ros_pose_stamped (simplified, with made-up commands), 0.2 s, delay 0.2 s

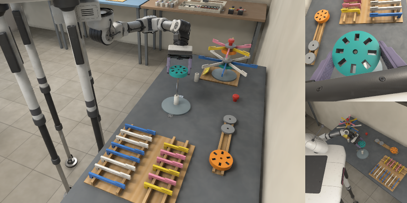R 542 -309 1005, -30 -70 -64, -92 40 0, 84. Base. Camera 187 -1162 1538, 21 76 -61, 96 -27 -1
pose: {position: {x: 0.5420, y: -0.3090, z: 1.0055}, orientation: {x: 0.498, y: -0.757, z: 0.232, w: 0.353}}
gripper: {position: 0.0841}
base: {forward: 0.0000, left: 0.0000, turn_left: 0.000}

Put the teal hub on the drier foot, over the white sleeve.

pose: {position: {x: 0.5421, y: -0.3091, z: 0.9292}, orientation: {x: 0.498, y: -0.757, z: 0.232, w: 0.354}}
gripper: {position: 0.0741}
base: {forward: 0.0000, left: -0.0002, turn_left: 0.000}
